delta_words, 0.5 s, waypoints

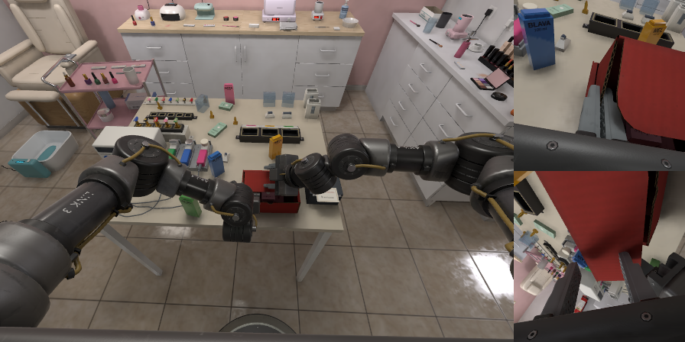R 36 550 425, -48 71 51, -3 57 -82, 46. L -44 625 440, 2 40 91, 100 -1 -2, 2. Base. Camera 742, 0 78 63, 100 0 0

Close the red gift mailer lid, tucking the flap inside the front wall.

R right 1 down 7 away 6 tipaway 0 close 1 L right 1 near 2 tipaway 0 open 1
